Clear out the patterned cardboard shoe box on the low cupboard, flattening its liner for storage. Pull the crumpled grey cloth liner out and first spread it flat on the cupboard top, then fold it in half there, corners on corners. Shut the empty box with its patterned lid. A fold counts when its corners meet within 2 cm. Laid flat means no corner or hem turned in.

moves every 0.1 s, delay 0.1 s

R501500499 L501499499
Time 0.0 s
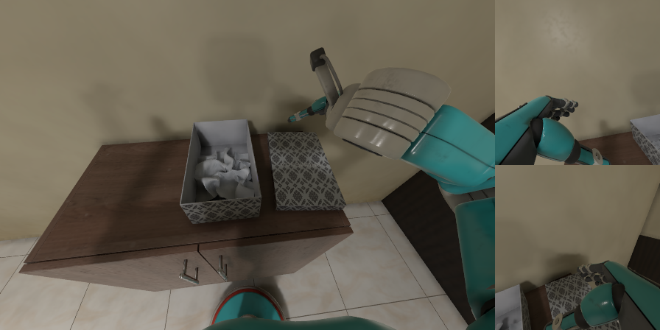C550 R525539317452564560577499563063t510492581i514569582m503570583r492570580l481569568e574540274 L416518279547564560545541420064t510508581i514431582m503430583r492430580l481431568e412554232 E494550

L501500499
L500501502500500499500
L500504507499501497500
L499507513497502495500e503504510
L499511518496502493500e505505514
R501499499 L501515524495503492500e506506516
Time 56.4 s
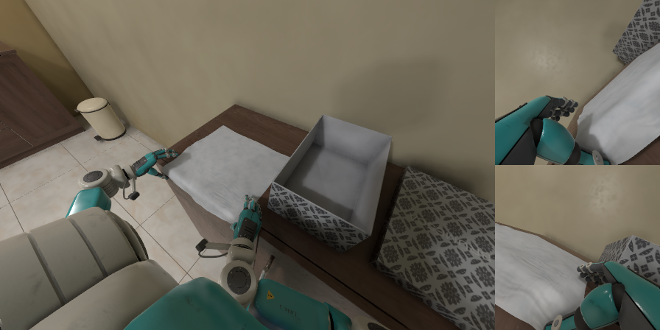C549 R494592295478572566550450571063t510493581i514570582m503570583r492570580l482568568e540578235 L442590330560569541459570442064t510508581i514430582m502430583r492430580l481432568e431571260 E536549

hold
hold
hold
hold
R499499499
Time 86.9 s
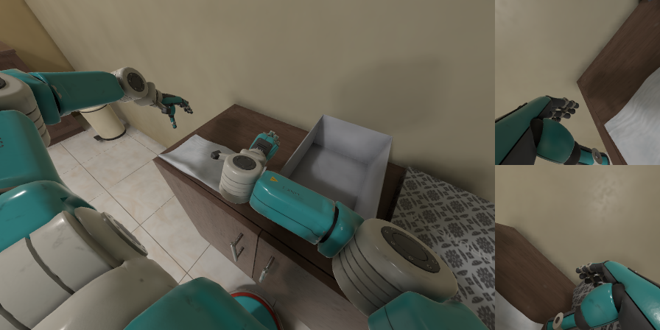C549 R506568323508582557549447569063t510494582i514569582m503568583r491568580l482566569e537552258 L450568357509599512453515413064t510506582i514432582m502432583r492432581l481432568e427522287 E536549

R479505478504495509500 L488507472504506491500
R476506475504494510500l499502499 L486507470505505490500
R477507476504494509500 L487507472505505490500
R480506479503495508500 L489506475504505491500
R482507480503495507500e493516490 L491508477504505492500
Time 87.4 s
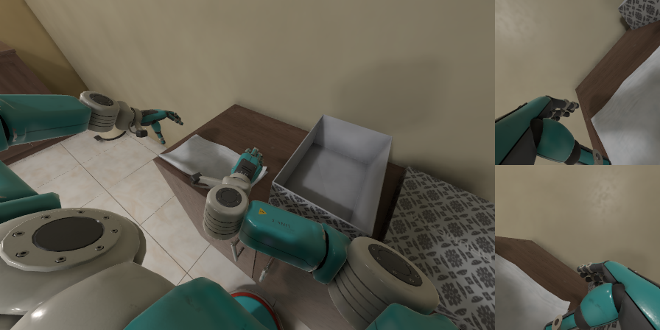C549 R494571313491578562551450570063t510492581i514570582m503570583r491570580l482568568e536559255 L444571344526595519449530419064t510507581i514433583m502430583r492430580l482432568e419523276 E536549

R481512479503495507500e490523484 L490512475504505492500
R481519479503496507500e487527479 L489518474504505492500
R483526481502497505500e486526477 L489525476503503494500
R488527485501498503500e488521479 L491527482502502496500e500528489
R494517491e493512487 L496517490e501519495
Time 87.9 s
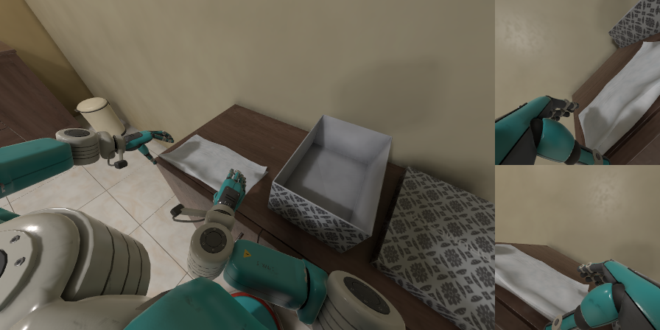C549 R485578304478573565551452571063t510492581i514570582m503570583r491570580l481568568e532571246 L440578334540589522448542426064t510507581i514433583m502430583r492430580l482432568e415536264 E536549

R499505496
hold
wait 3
R500499499
R500499500
hold
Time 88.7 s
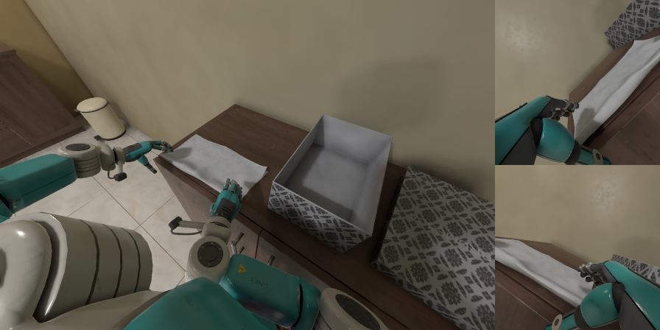C549 R483584301476572565551453572063t510492581i514570582m503570583r491570580l481568568e530574242 L438584331542588523448544427064t510507581i514433583m502430583r492430580l482432568e415541263 E536549

hold
R497510493e495505493 L497510495
R494519489e491510486 L494520492e504519497
R495519491e491510486 L495520493500500501500e505522498
R498515495e494506491 L499515496
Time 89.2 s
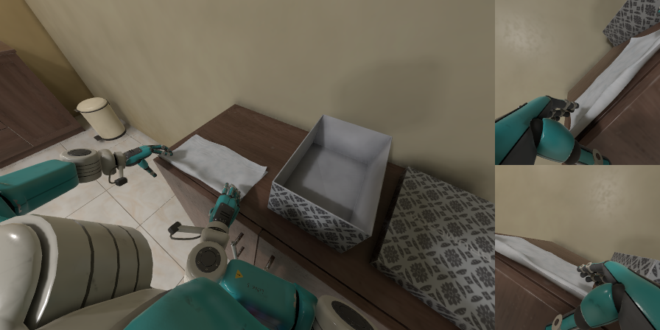C549 R481588299476572565551453572063t510492581i514570582m503570583r491570580l481568568e528576240 L436588329542588523448544427064t510507581i514433583m502430583r492430580l482432568e416544262 E536549

R499508497e495504494 L499508496
R499503497e495503495 L497502494
R498500496e497501498 L495499491i500497499e501505493
R498498495e499498502 L495498491e501506492
R499492496 L497492494e500502494
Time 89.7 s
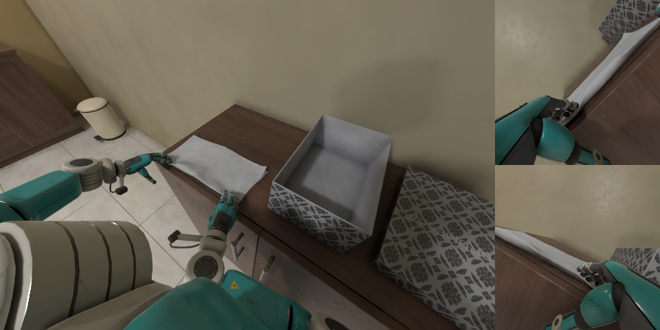C549 R480592298476572565551453572063t510492581i514570582m503570583r491570580l481568568e526578236 L435592327541588522447543427064t510507581i514433583m502430583r492430580l482432568e417549260 E536549

R500485498 L499485497i500499500e499498495
R501481500 L501480499e498496497
R501480500 L502480500e499497497
R501486499 L502487500
L501494499
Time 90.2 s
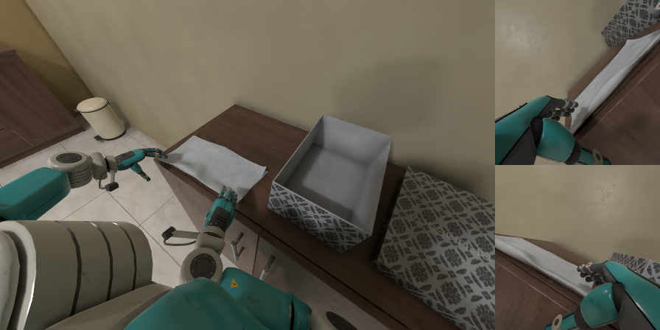C549 R480585298476572565551453572063t510492581i514570582m503570583r491570580l481568568e527577238 L434586326541588522447543427064t510507581i514431582m502430583r492430580l482432568e416548257 E536549

hold
hold
hold
Rt511507502i500504498m500502499r500501500
Rt530524498i501511495m500510498r500505498l499502499
Rt539544487i503520487m500522492r499509497l497505496
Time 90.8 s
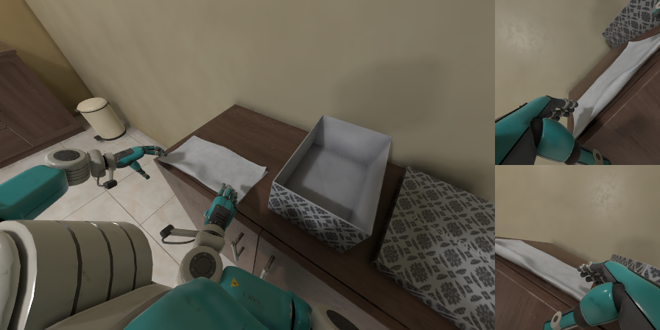C549 R480584298476572565551453572063t516495582i514572581m503571583r491571580l481568568e527577238 L434585326541588522447543427064t510507581i514431582m502430583r492430580l482432568e416548256 E536549

Rt526557474i503518487m500522490r498519489l495510492
Rt500554470i502511490m500519488r497518489l494510491
Rl495509490
Rt487516491i501503496m500506495r499506494l497504495
Rt492506498i501504495m500503497r500504496
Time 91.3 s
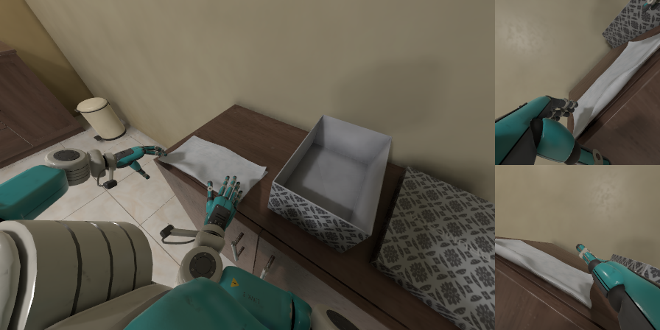C549 R480584298476572565551453572021t543564551i517591569m503599569r489592568l475579559e527577238 L434585326541588522447543427064t510507581i514431582m502430583r492430580l482432568e416548256 E536549

R502500501499500500500t495503499r500503497l499502498
R509500508493502497500
R516500515487504494500
R520502518484504493500e501489516
R523504520484503493500e506483522
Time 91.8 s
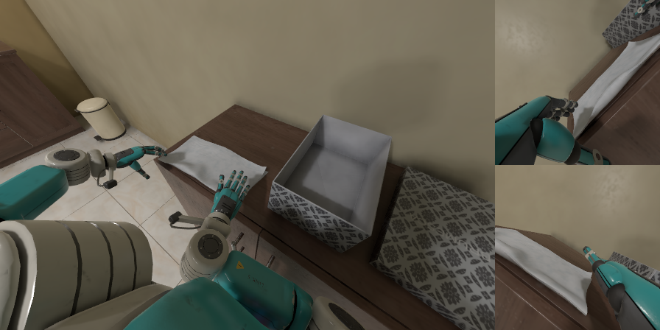C549 R485584302482581556551459576019t537568549i518593566m503602567r488596564l474581557e527576240 L434585326541588522447543427064t510507581i514431582m502430583r492430580l482432568e416548256 E536549

R524505520484504492500l500500499e508478525
R523506520483504492500e505476524
R520507518483504492500e500476521
R518510515485504493500l500500499e497478517
R516514511491503495500l500500499e499484511
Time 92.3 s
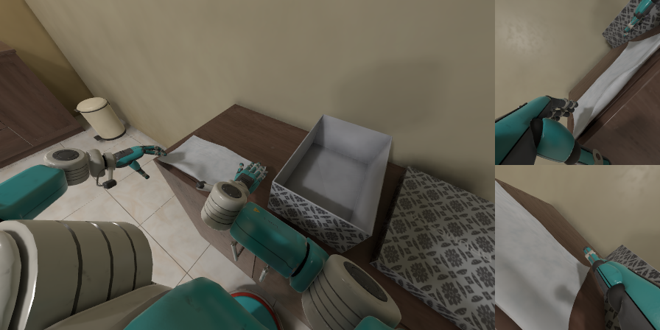C549 R496588312497596529552476582019t537568549i518593566m503602567r488596564l474580558e529565251 L434584326541588522447543427064t510507581i514431582m502430583r492430580l482432568e416548256 E536549

R513517508e501491506
R509516505i500500499l500500499
R506513503l500502497
R502507500
R501503499i500503497
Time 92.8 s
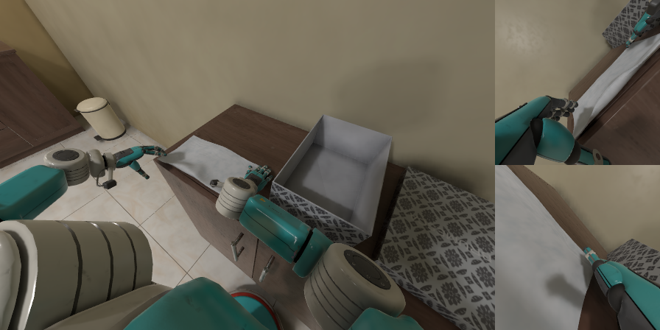C549 R501596316501597524553479582018t537568549i517592567m503602567r488596564l474579559e530561254 L434584326541588522447543427064t510507581i514431582m502430583r492430580l482432568e416548256 E536549

hold
hold
Ri500500499
R500498498i500500499
R500492498
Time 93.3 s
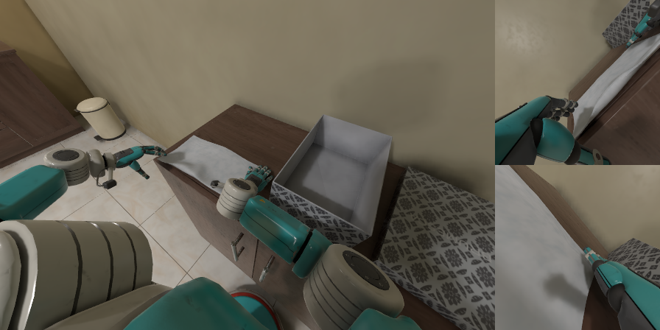C549 R501597316501597524553479582019t537568549i517594565m503602567r488596564l474580558e529562254 L434584326541588522447543427064t510507581i514431582m502430583r492430580l482432568e416548256 E536549

R500483498i500501499
R498472497
R497467495e506484509
R497477495e505485508
R499491497
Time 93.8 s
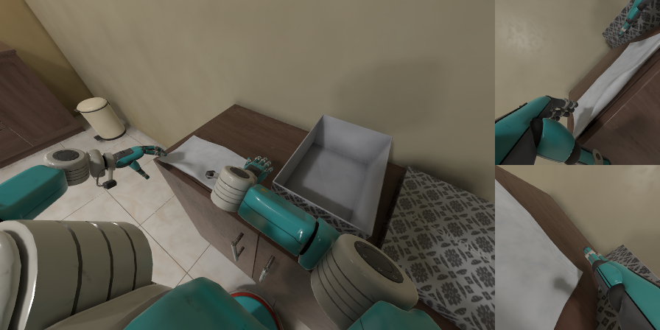C549 R500586315501597525553479582020t537568549i518595564m503602567r488596564l474580558e531558256 L434584326541588522447543427064t510507581i514431582m502430583r492430580l482432568e416548256 E536549

R500498498
hold
hold
R500497498 L500497498
R500492499e493501495 L500492499e502499501
R500485499e489498491 L500485499e503495500
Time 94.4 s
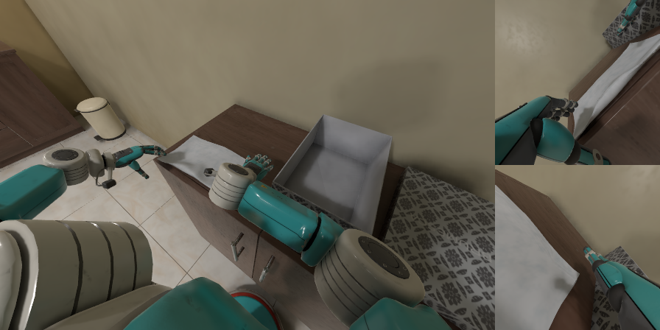C549 R500584315501597525553479582020t537568549i518595564m503602567r488596564l474580558e532556257 L434584326541588522447543427064t510507581i514431582m502430583r492430580l482432568e416548256 E536549

R501478498e489491491 L500478498e502488500
R501473498e493483495 L501472498e501484500
R501473498e496478498 L501472498501500499500e500483500
R500477498e497476500 L500476499e501483501
R500479498e498476499 L500479499500500500500e501483502
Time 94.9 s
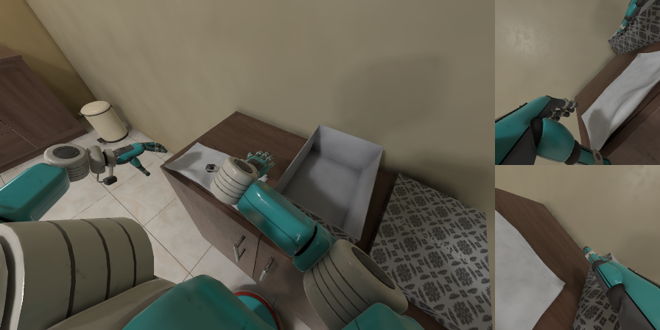C549 R501583316501597525553479582020t537568549i518595564m503602567r488596564l474580558e530560255 L435582327542588523448544427064t510507581i514431582m502430583r492430580l482432568e417551256 E536549

R500478498e498476500 L501478498e501482502
R501478498e498477500 L501479498e500482501
R501480498e498478500 L501480498e501483502
R501480499e497477499 L500479499e501483502
R500479499e497476500 L500478499e501482502
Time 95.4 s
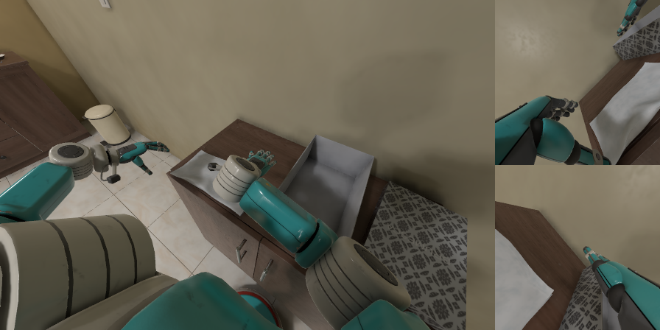C549 R502583318501597524553479582020t537568549i518595564m503602567r488596564l474580558e531561256 L436583329542588523448544427064t510507581i514431582m502430583r492430580l482432568e419554257 E536549

R500481498e497477499 L500480498e501483502
R500487498e497481499 L501486498e503487503
hold
hold
hold
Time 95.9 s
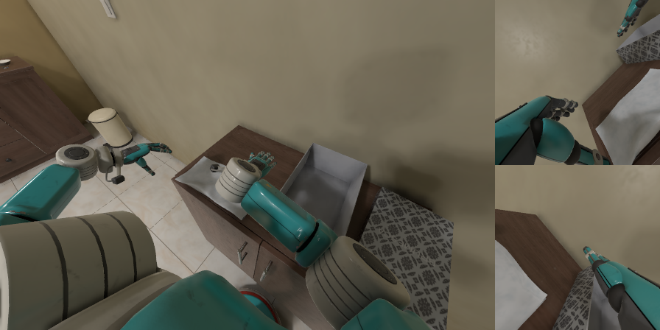C549 R503585318501597524553479582020t537568549i518595564m503602567r488596564l474580558e531560256 L437585329542588523448544427064t510507581i514431582m502430583r492430580l482432568e420555258 E536549

hold
hold
R520497486500501500500e523500498
R539497474499503499500e545502492
R548498468499504498500e549504486
R547498468499503497500
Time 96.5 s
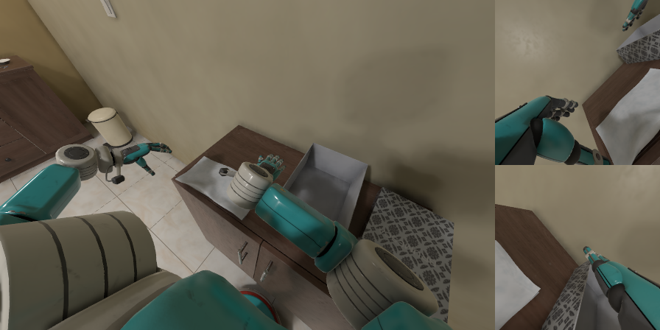C549 R511585314502597524554479581020t537568549i518595564m503602567r488596564l474580558e541561254 L437585329542588523448544427064t510507581i514431582m502430583r492430580l482432568e420555258 E536549

R546497469499503497500
R545498469499504498500
R546499470499504498500
R548500471500503498500e536496467
R548501472500503498500e534492465
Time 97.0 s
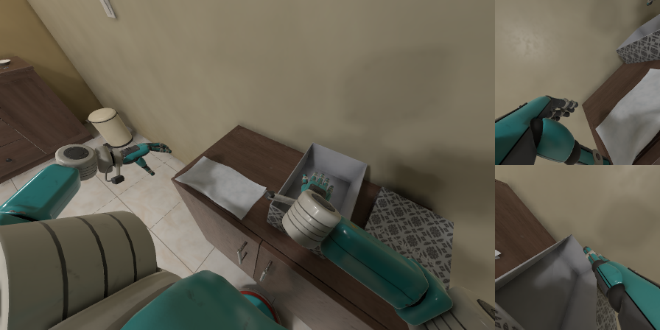C549 R535584298507597522559478578020t537568549i518595564m503602567r488596564l474580558e561563241 L437585329542588523448544427064t510507581i514431582m502430583r492430580l482432568e420555258 E536549

R548502472499504498500e530491462
R548502473499504498500e525489460
R548503473500503498500e522487458
R548504474500503498500e518485459
R546507475499503498500
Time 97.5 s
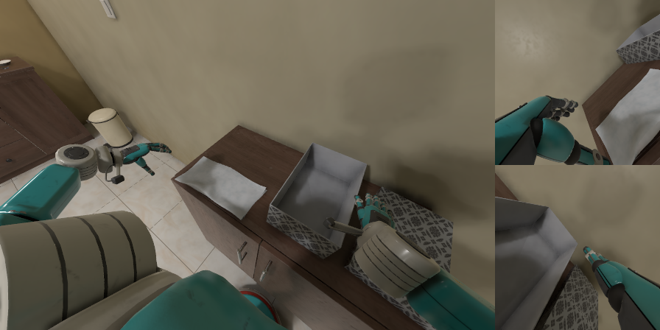C549 R560586285511597521562477575020t537568549i518595564m503602567r488596564l474580558e577558220 L436585330542588523448544427064t510507581i514431582m502430583r492430580l482432568e419555259 E536549

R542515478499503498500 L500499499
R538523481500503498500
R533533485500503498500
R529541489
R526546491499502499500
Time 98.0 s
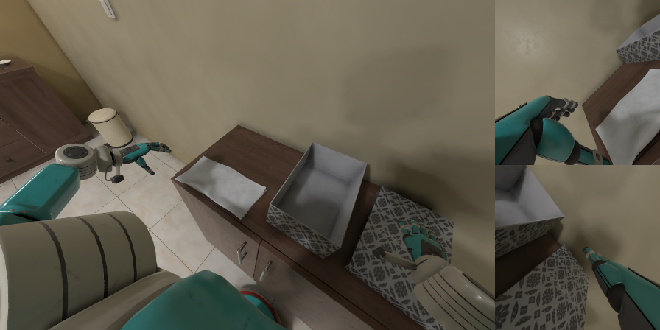C549 R581595275516597520565475571020t537568549i518595564m503602567r488596564l474580558e580554204 L436584330542588523448544427064t510507581i514431582m502430583r492430580l482432568e419555259 E536549

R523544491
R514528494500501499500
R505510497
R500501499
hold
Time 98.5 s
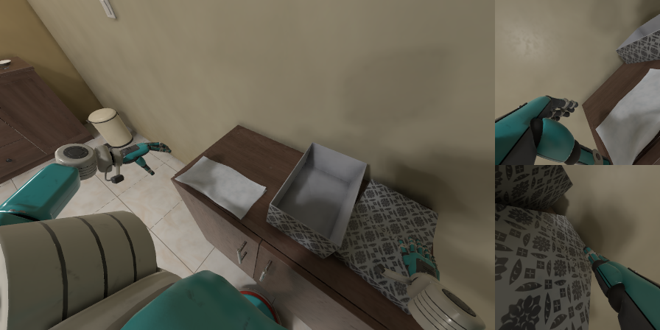C549 R590612271517597518566475570020t537568549i518595564m503602567r488596564l474580558e577559204 L436584330542588523448544427064t510507581i514431582m502430583r492430580l482432568e419555259 E536549

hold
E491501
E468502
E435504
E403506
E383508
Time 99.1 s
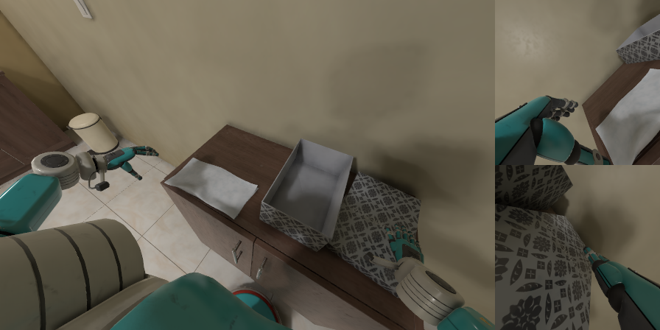C549 R587612278516597520561475575020t537568549i518595564m503602567r488596564l474580558e578559210 L429584325540588526453544423064t510507581i514431582m502430583r492430580l482432568e417555253 E531549

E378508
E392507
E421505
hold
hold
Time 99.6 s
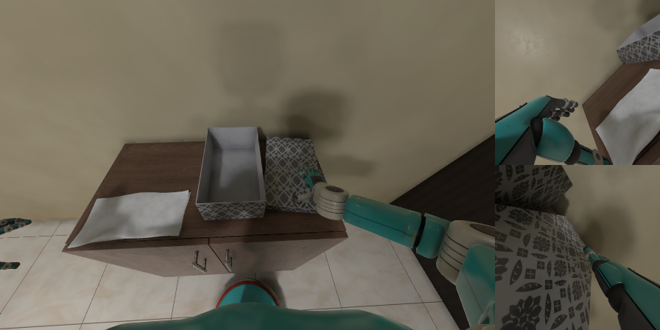C551 R542612322501597525505475597020t537568549i518595564m503602567r488596564l474580558e575558262 L387583267517588545507544410064t510507581i514431582m502430583r492430580l482432568e420555202 E495551

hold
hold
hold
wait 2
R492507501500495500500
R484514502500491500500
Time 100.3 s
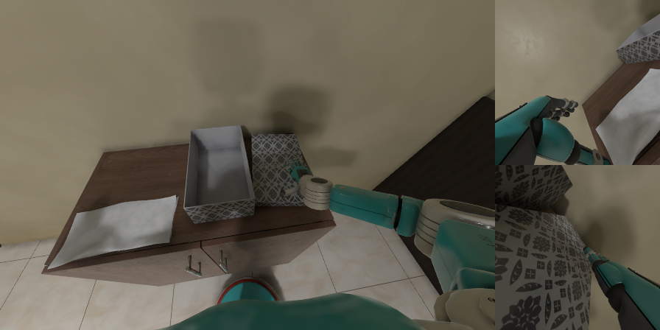C551 R536611325500597525499475597020t537568549i518595564m503602567r488596564l474580558e573558267 L385583259514588546513544411064t510507581i514431582m502430583r492430580l482432568e422554197 E491552

R483516502501491500500e487508507
R487516501501492500500
R493514500
R498513499
R500513499
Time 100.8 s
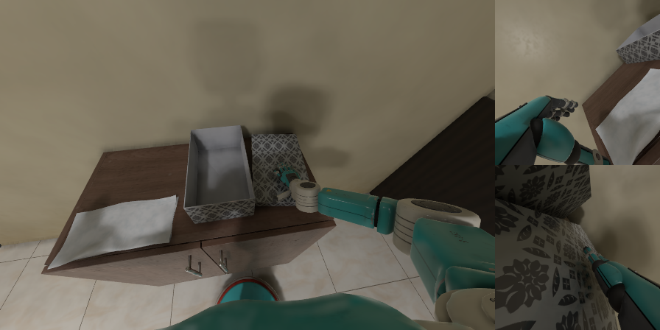C551 R529619326497597526486474595020t537568549i518595564m503602567r488596564l474580558e568562269 L385583259514588546513544411064t510507581i514431582m502430583r492430580l482432568e422554196 E491552

R501512499
R501508499
R501506499l499500499
Rm501497504r500496504
Ri501497504r500496505
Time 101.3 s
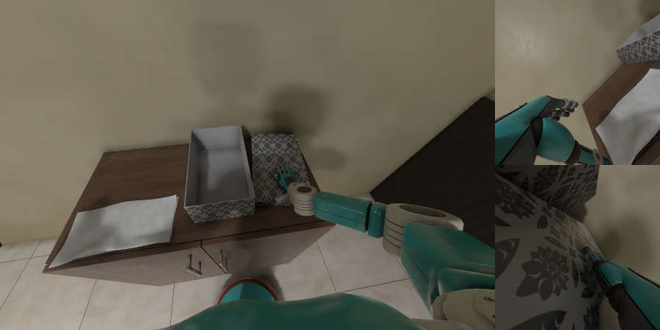C551 R529623327496596528486472595023t537569549i517598560m502605562r488599561l474582556e565565270 L385584260514588546513544411064t510507581i514431582m502430583r492430580l482432568e422554197 E491552

Rm501495507
R502504495i501496505m501494508r500495506l500498502
R504505488i501495506m501494507l499499500
R505506481m502493508l499499500
R506505477i500493508m501492509l499497502
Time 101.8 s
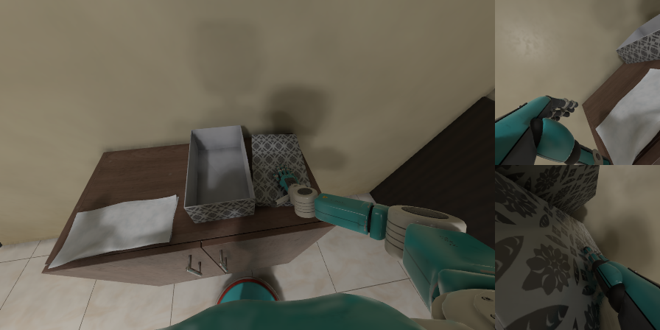C551 R529623326496596528486472595023t537569549i518598560m502605562r488599560l474582556e566565268 L385583259514588546513544411064t510507581i514431582m502430583r492430580l482432568e422554197 E491552

R506505475i500492509m501491511r500494507l500497502
R506505476i500492509m501490511l499499499
R506506477i500492510m501489511r500493507l499500498
R506506477i500491510r500493508l499500498
R506506476i500492509m501488512l499500498
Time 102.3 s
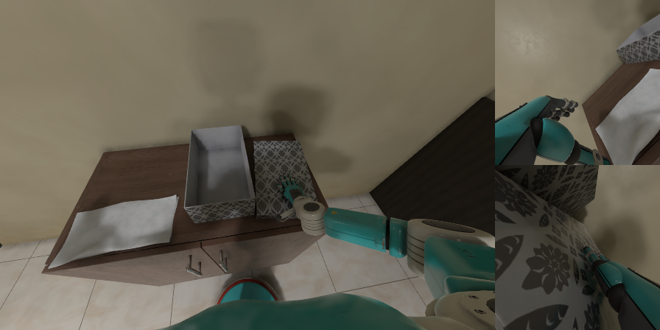C551 R531623315496596529486471595023t537569549i518598560m503605563r488598561l474582556e572565262 L385583259514588546513544411064t510507581i514431582m502430583r492430580l482432568e422554197 E491552

R506505476i500491509m501487513r500492509l499500497
R506505476i500491510m501487514l499499499
R506506477i500490510m501486514r500491509l499500498
R506506477i500490510r500491510l500500501
R506506476i500489511l501500502
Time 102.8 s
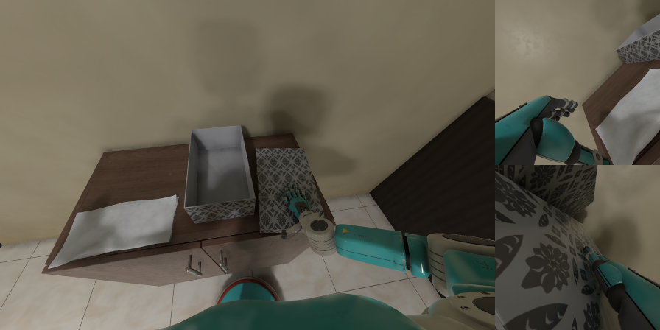C551 R533623304496596529486471595022t537569549i518597561m503604563r489598561l473581554e576563257 L385583259514588546513544411064t510507581i514431582m502430583r492430580l482432568e422554197 E491552

R506506476496500500500m500485514r500490510
R506506476m500485515r500489511
R505506480i499489511m500484515
Ri499488511r500488512
R502506494496500500500i499488512
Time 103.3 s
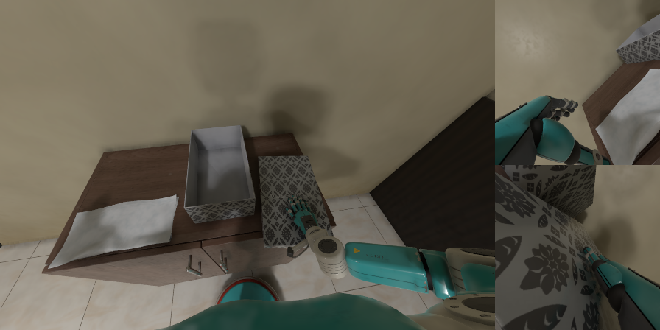C551 R535623295496596529485471594022t537569549i518596562m503604564r489597562l474581556e579562252 L385583259514588546513544411064t510507581i514431582m502430583r492430580l482432568e422554197 E491552

R502506496m500484515
Ri499487512m500483515r500489511
R502504496m500482516
R502493497r500489511
R503480498i499487511m500482515r500489510
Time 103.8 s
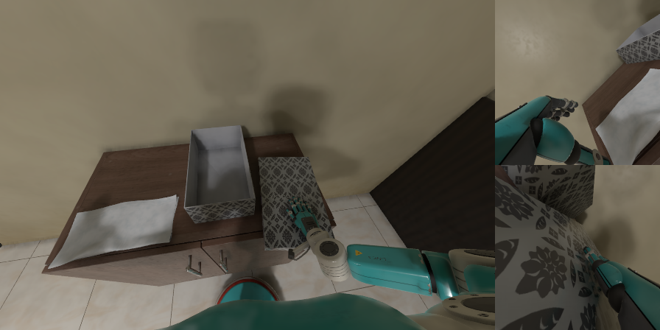C551 R535622294496596529485471595020t537569549i518594564m503602567r488595565l474581556e579561252 L385583259514588546513544411064t510507581i514431582m502430583r492430580l482432568e423554197 E491552

R507469498499500500500i499490508m500484512
R512463495501500501500i500501499m500490506r500501498
R516463490502500501500i501510492m500508494r500508493
R517469488502500501500i501511491m500513491r500508492
R511481491502500500500i500507493m500512491r500506494
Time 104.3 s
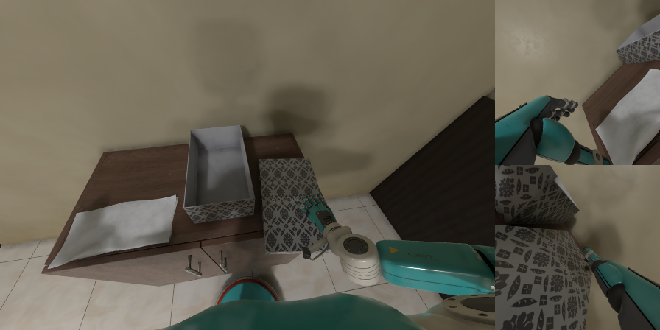C551 R540605291495595530485470594011t537568549i518590569m503589578r488591569l474581556e586549251 L385583259514588546513544411064t510507581i514431582m502430583r492430580l482432568e422554197 E491552

Rm500507494
Ri500501498m500505495
Ri500502498
R501500499
Rt502499500i500500499
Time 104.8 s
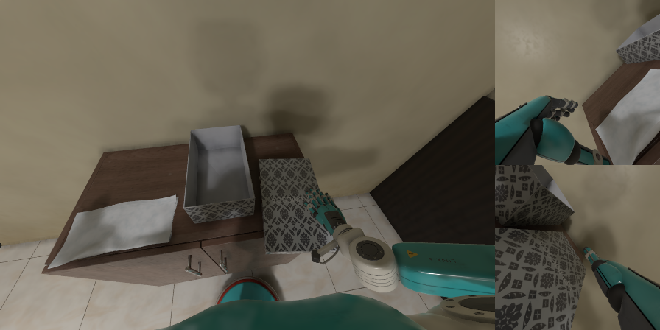C551 R542602290495595531485469594019t537569549i517594565m503601568r488595565l474581556e588543250 L385583259514588546513544411064t510507581i514431582m502430583r492430580l482432568e422554197 E491552

Rt512488507i499494506m500496503r500499501
Rt514469520i498485513m500486510r501493507l501498503
Rt500450529i497479515m500476513r502484512l504494507
Rt472440527i497482511m500476510r503480513l506490510
Rt462453515i498488506m500483505r502486508l506490508
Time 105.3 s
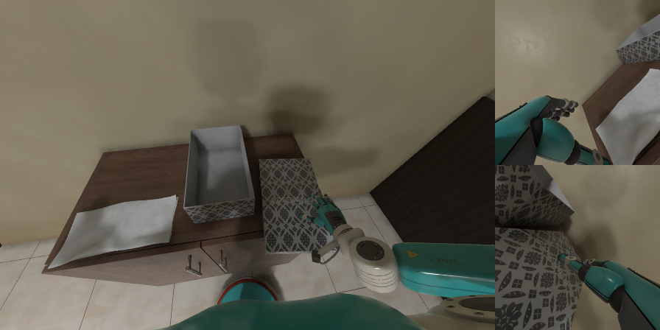C551 R542602290495595531485469594038t547532573i515577578m503582580r490584574l476578561e588543250 L385583259514588546513544411064t510507581i514431582m502430583r492430580l482432568e422554197 E491552

Rt470470502r501490504
Rt485486498i500498501l502497502
Rt494494498
R508502495502498494500
R520505489505494483500
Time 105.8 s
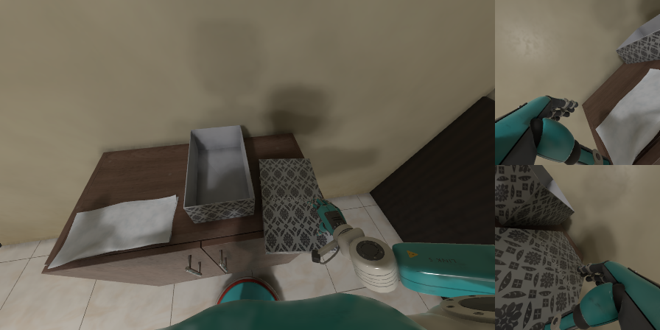C551 R542602290496595531485469594063t511492581i514570582m503570583r491571580l481569567e588543250 L385583259514588546513544411064t510507581i514431582m502430583r492430580l482432568e422554197 E491552

R527507485508491474500
R529507484509489471500
R528506484508489470500
R527506485507489470500
R525507485506489470500
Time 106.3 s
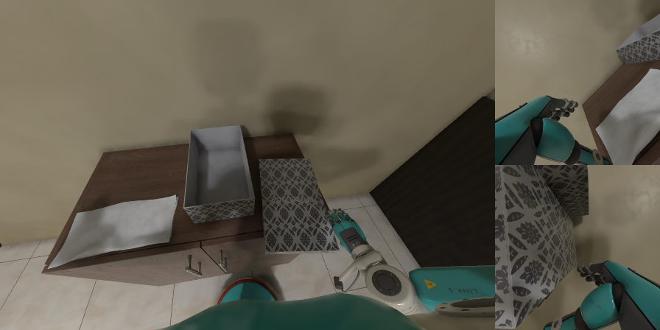C551 R555605284529585544458470585063t510492581i514570582m503570583r491571580l482569567e589541248 L385583259514588546513544411064t510507581i514431582m502430583r492430580l482432568e422554197 E491552

R523507485506489470500
R521508484506489470500
R520510484506488470500
R518511485506488470500
R516512486505488470500
